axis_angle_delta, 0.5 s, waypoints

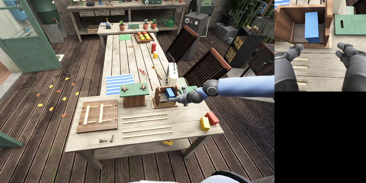R 684 -384 123, 56 5 -83, -2 -100 -7, 108, tips 0 -66 177, 15 64 178, -15 64 178. Base. Camera 135 -18 863, 68 -7 -73, -11 -99 0

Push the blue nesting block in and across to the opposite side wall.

position: 0.0 -0.3 -0.2; rotation: 0.49 -0.30 0.82 8.1; gripper: 10.8; thumb: 0.0 0.0 0.0; index: 0.0 0.0 0.0; middle: 0.0 0.0 0.0
base: 0.0 0.0 0.0
